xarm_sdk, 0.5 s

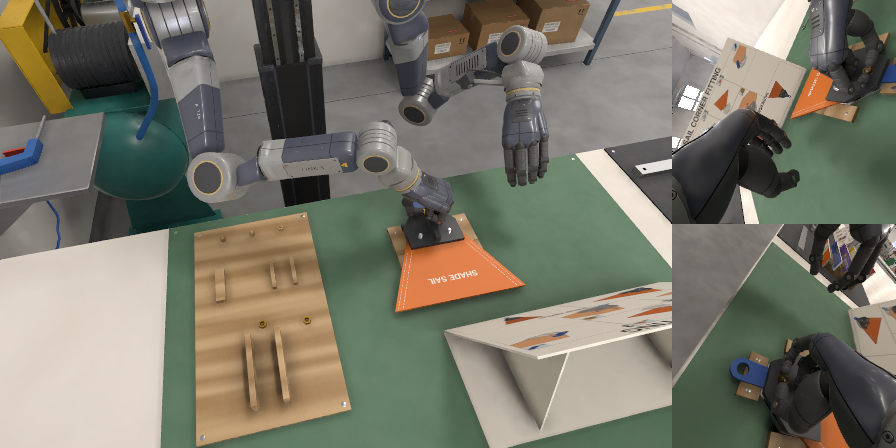R 397 203 12, 0 0 -100, 17 99 0, 3, tips 18 34 106, 22 60 108, 6 43 68, -10 40 61, -22 40 55. L 400 377 96, 33 18 -93, -83 52 -20, 30, tips 15 -24 125, 21 -69 126, 4 -69 125, -12 -70 122, -27 -72 109. Base. Camera 909 -79 699, -61 11 -78, 22 98 -3
right.set_servo_cartesian([397.4, 202.9, 12.2, -179.9, -0.2, 170.2])
right.set_gripper_position(23)
right.move_thumb(18.2, 34.0, 106.0)
right.move_index(22.0, 59.8, 107.8)
right.move_middle(6.5, 43.2, 68.4)
right.move_ring(-9.7, 40.1, 61.2)
right.move_little(-21.5, 40.2, 55.0)
left.set_servo_cartesian([399.9, 377.1, 96.0, -167.8, 18.7, -118.2])
left.set_gripper_position(267)
left.move_thumb(14.6, -24.1, 124.8)
left.move_index(21.0, -69.2, 125.9)
left.move_middle(4.1, -69.4, 125.4)
left.move_ring(-12.4, -69.9, 121.7)
left.move_little(-27.1, -72.3, 109.2)
base.move(0.0, 0.0, 0.0)

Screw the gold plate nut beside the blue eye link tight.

right.set_servo_cartesian([396.7, 205.1, 11.3, -179.6, -0.1, 222.0])
right.set_gripper_position(0)
right.move_thumb(19.0, 46.0, 99.7)
right.move_index(20.3, 50.5, 101.8)
right.move_middle(6.5, 44.1, 70.6)
right.move_ring(-9.7, 41.0, 63.2)
right.move_little(-20.6, 39.9, 56.9)
left.set_servo_cartesian([399.9, 377.2, 96.0, -167.8, 18.8, -118.2])
left.set_gripper_position(264)
left.move_thumb(14.8, -24.0, 124.8)
left.move_index(21.0, -69.0, 125.8)
left.move_middle(4.1, -69.1, 125.6)
left.move_ring(-12.5, -69.9, 121.7)
left.move_little(-27.1, -72.2, 109.2)
base.move(0.1, 0.0, 0.0)
